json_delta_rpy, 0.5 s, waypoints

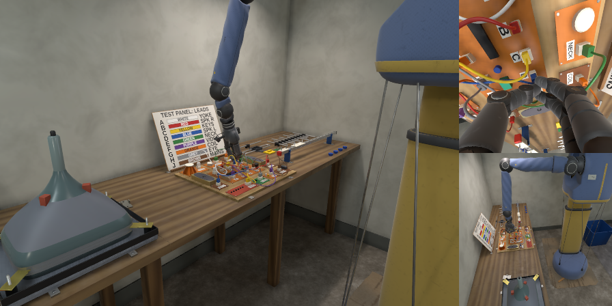R 71 -867 789, -33 -10 -94, -16 -97 16, 0, tips 0 -1 173, 15 8 177, -15 9 178. Base. Camera 953 210 1232, -59 -75 -29, -79 61 0

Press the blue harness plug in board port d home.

{"arm": {"position": {"x": 1.7, "y": 0.4, "z": -1.7}, "rotation": {"roll": 0.2, "pitch": -0.1, "yaw": 0.0}, "thumb": {"thumb_x": 0.0, "thumb_y": -1.4, "thumb_z": 1.1}, "index": {"index_x": 0.0, "index_y": -3.1, "index_z": 0.0}, "middle": {"middle_x": 0.0, "middle_y": -4.3, "middle_z": -1.5}}, "base": {"forward": 0.2, "left": 0.4, "turn_left": 0.0}}
